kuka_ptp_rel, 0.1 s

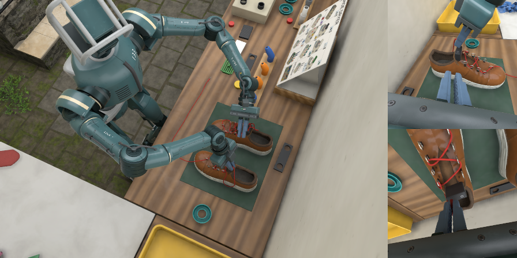R joints 104 18 -117 80 -98 63 -104, 609 -102 155, 43 -8 -90, 19 98 0, 5. L joints 78 34 -86 76 -53 40 -75, 597 35 176, 24 -82 -52, -96 -11 -27, 8. Torso joints 396. Base. Camera 676 -530 1392, -20 38 -90, 90 43 -2

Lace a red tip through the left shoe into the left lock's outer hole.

R: GRIP(0.3)
L: GRIP(8.9)
